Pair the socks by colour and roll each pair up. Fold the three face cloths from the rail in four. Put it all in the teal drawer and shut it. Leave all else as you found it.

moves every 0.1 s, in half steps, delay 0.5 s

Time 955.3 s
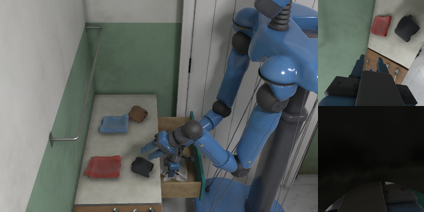C538 R525844545492599507491492599015e589769591 L493751491424564507564577502039e593771495

R500500500500500500497
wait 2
R500500500500500500497
hold
R500500500500500500497
hold
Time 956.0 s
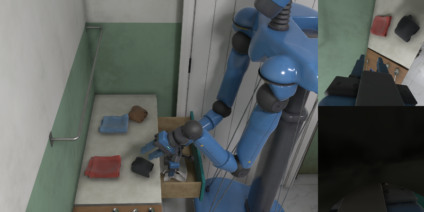C538 R525843545492599507491492599015e590770591 L493751491424564507564577502039e593771495

hold
hold
hold
R502498499500500500505
R501498497500500500510
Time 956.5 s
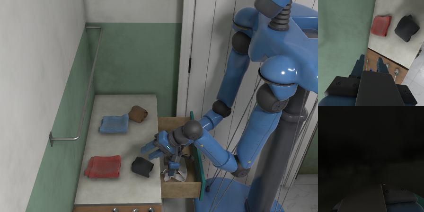C538 R524843545492599507491492599009e590770591 L493751492424564507564577502039e593771495

hold
R498500496500500500514
R500500496
hold
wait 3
R500494500
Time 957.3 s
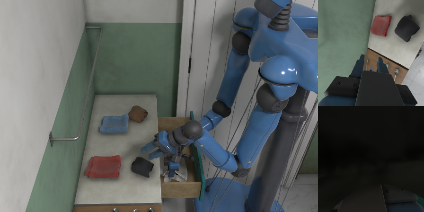C538 R524843545493599507491492599023e589769591 L493751491424564507564577502039e593771495

R500488500
R500486500
R500488500
R500492500
hold
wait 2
